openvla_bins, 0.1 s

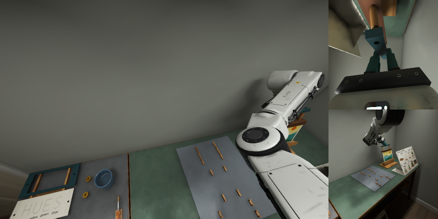R 616 0 585, 72 50 48, -21 -51 84, 23. Base. Camera 721, 0 -68 -73

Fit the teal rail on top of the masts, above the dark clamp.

128 130 128 128 128 128 34 128 128 128
